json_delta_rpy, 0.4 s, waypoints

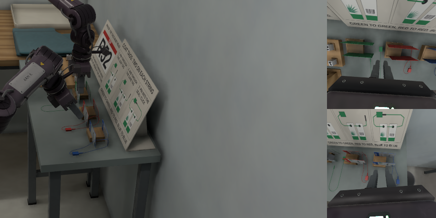R 496 -136 116, 57 10 -82, 18 -98 0, 21. L 542 76 87, 0 0 -100, 1 -100 0, 11. Base. Camera 197 -1663 1050, 32 81 -50, 95 -30 12

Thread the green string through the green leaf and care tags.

{"right": {"position": {"x": 0.1, "y": -1.6, "z": -0.2}, "rotation": {"roll": -0.1, "pitch": 0.0, "yaw": -0.1}}, "left": {"position": {"x": -0.2, "y": -2.0, "z": -0.1}, "rotation": {"roll": 0.0, "pitch": 0.0, "yaw": -0.1}}, "base": {"forward": -2.3, "left": 55.1, "turn_left": 0.0}}
